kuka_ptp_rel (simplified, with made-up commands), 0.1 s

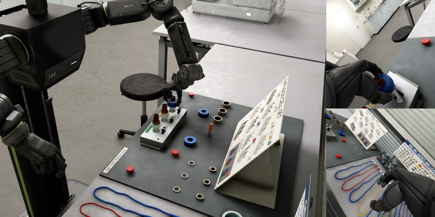R joints 120 112 -114 136 78 -64 11, 362 -371 1026, 0 0 -100, 97 26 0, 42, tips 13 12 105, 20 66 105, 5 67 105, -8 33 55, -18 33 50. L joints 108 32 -146 89 124 -81 -166, 431 284 894, 0 0 -100, 93 -36 0, 46, tips 14 -9 105, 20 -68 105, 5 -68 105, -8 -34 48, -19 -34 43. Torso joints 749. Base. Camera 858 -802 1602, -33 77 -54, 91 41 3

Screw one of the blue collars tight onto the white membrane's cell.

R: GRIP(42.2)
L: GRIP(56.3)
L: SET_ring({ring_x 0.0, ring_y -1.0, ring_z 2.0})
L: SET_little({little_x 0.0, little_y 0.0, little_z 2.0})
